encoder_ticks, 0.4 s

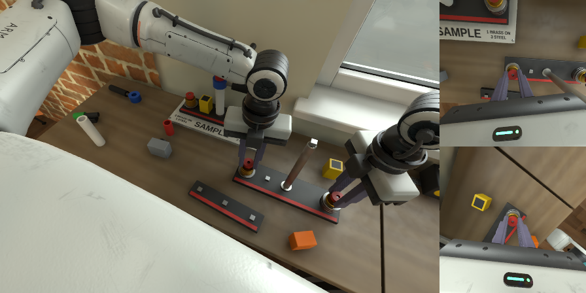R joints 85 35 -94 106 -96 84 -47, 426 -127 64, 0 0 -100, -88 -48 0, 25. L joints 96 29 -107 107 91 -75 92, 414 96 65, 0 0 -100, 26 -97 0, 25. Torso joints 314. Base. Head 28 54. Camera 134 34 514, 52 27 -81, 47 -88 0
3015,2452,976,3259,959,3006,1512,25,3137,2378,831,3265,3080,1196,3098,25,314,0,0,2048,2366,2662

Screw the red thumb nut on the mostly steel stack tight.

3007,2451,984,3255,957,3012,2094,0,3133,2376,832,3261,3078,1196,2512,0,315,0,0,2048,2365,2662
